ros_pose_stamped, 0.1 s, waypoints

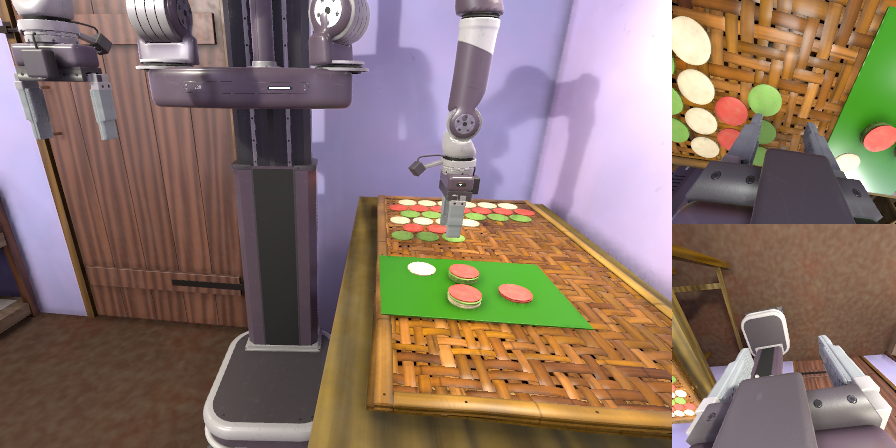R 346 -223 302, 0 0 -100, 0 -100 0, 94. L 175 441 82, 0 1 -100, 100 -7 -1, 60. Base. Camera 924 198 377, -93 -1 -37, -2 100 1
right_pose: {position: {x: 0.3464, y: -0.2234, z: 0.3020}, orientation: {x: 1.000, y: 0.000, z: -0.001, w: 0.001}}
right_gripper: {position: 0.0940}
left_pose: {position: {x: 0.1750, y: 0.4415, z: 0.0823}, orientation: {x: -0.732, y: -0.681, z: 0.000, w: 0.004}}
left_gripper: {position: 0.0598}
base: {forward: 0.0000, left: 0.0000, turn_left: 0.000}

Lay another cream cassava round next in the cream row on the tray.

right_pose: {position: {x: 0.3475, y: -0.2238, z: 0.3016}, orientation: {x: 1.000, y: 0.000, z: -0.001, w: 0.000}}
left_pose: {position: {x: 0.2574, y: 0.3888, z: 0.0864}, orientation: {x: -0.733, y: -0.681, z: -0.003, w: 0.000}}
left_gripper: {position: 0.0597}
base: {forward: -0.0001, left: 0.0001, turn_left: 0.000}
